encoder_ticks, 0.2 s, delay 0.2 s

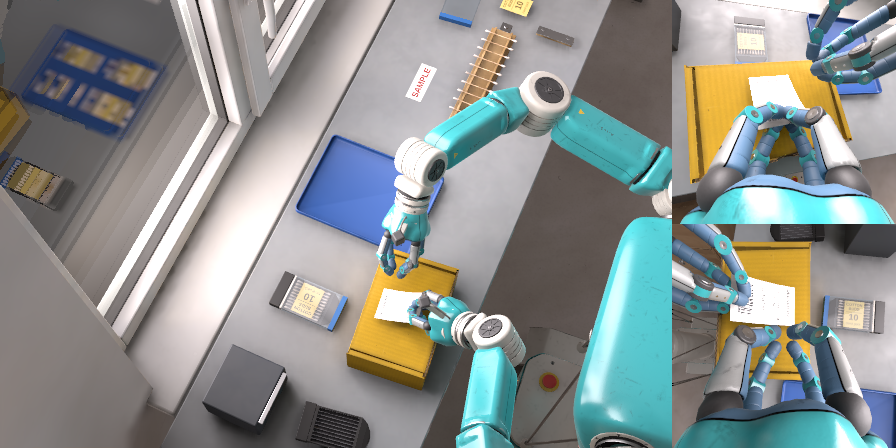R joints 110 39 -62 75 -63 73 -75, 542 40 140, -4 64 -77, 73 -51 -46, 13, tips 0 -13 123, 13 0 123, 0 13 123, -13 0 123. L joints 149 65 -109 134 -111 54 63, 483 95 129, 71 -27 -66, 36 -66 66, 0, tips 0 6 122, 7 0 122, 0 -6 123, -8 0 123. Torso joints 155. Base. Camera 369 661 1808, 17 -36 -92, -93 -36 -3
3304,2487,1346,2900,1337,2874,1191,13,0,-13,123,13,0,123,0,13,123,-13,0,123,3746,2783,811,3574,781,2658,2770,0,0,6,122,7,0,122,0,-6,123,-8,0,123,155,0,0,2048

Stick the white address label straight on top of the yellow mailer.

3318,2427,1323,2885,1309,2831,1237,13,0,-14,123,14,0,123,0,14,123,-14,0,123,3722,2769,810,3612,724,2678,2835,0,0,-2,117,-7,0,113,2,6,115,1,1,118,156,0,0,2048
